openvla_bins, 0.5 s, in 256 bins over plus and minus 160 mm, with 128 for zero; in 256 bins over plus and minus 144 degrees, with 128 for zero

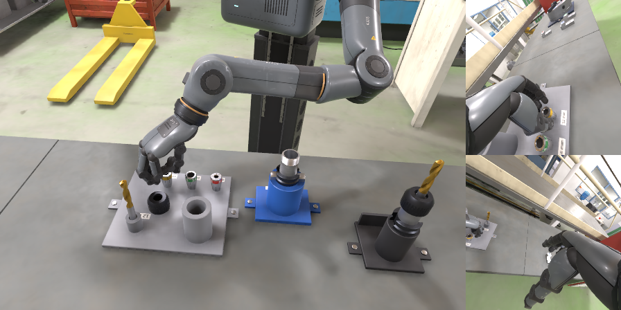R -335 -334 650, -2 76 65, -50 56 -66, 96, tips 17 -13 122, 29 106 124, 6 107 125, -18 107 121. L -141 33 677, -2 76 65, 86 -32 40, 31, tips 17 -23 124, 26 -71 125, 6 -70 124, -13 -40 67. Base. Camera 519, 2 -76 -65

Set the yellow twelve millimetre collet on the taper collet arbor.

128 128 128 128 128 128 255 128 128 128 128 128 128 128 128 128 128 128 128 128 129 129 128 128 128 35 128 122 128 127 135 128 128 134 128 128 128 128 128 128 128
